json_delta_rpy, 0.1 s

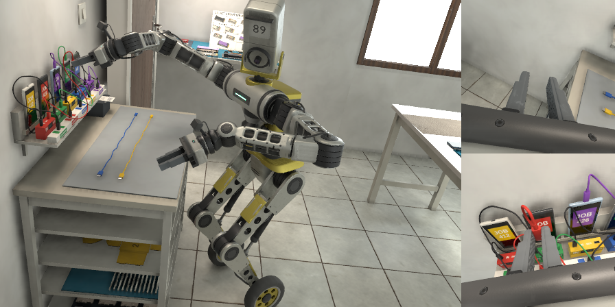R 662 -211 377, 78 -45 -43, -50 -87 0, 11. L 535 264 215, 89 -19 -42, -21 -98 0, 26. Base. Camera 961 1220 792, -51 -74 -45, -85 51 13

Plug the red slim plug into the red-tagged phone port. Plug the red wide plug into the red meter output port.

{"right": {"position": {"x": 18.7, "y": -12.2, "z": 1.0}, "grip": 0.00}}
